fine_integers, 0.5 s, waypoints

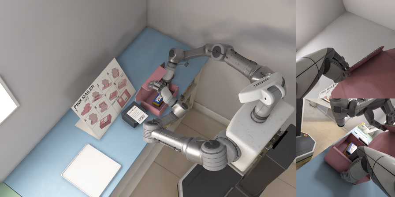R 671 -162 805, -2 7 -100, -25 97 7, 5, tips 16 37 134, 25 58 135, 7 57 135, -11 55 132. L 673 -5 985, 96 16 -24, -24 -4 -97, 0, tips 17 -44 133, 25 -59 135, 7 -60 137, -11 -59 132. Base. Camera -33 771 2527, 36 -38 -85, -72 -69 1
67076,-16242,80536,3982,-31028,-1132,467,1630,3690,13414,2502,5813,13487,698,5741,13534,-1098,5515,13224,67260,-521,98524,-14722,12476,-9712,0,1749,-4373,13332,2537,-5933,13531,738,-6041,13714,-1146,-5879,13212,0,0,0

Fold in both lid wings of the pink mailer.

67137,-16232,80581,3577,-31068,-1152,0,1530,3992,13313,2503,5615,13388,698,5642,13535,-1098,5415,13224,67405,-425,97768,-14746,12518,-9697,0,1755,-4706,13225,2530,-5807,13459,727,-5911,13627,-1155,-5838,13248,-16,0,-3
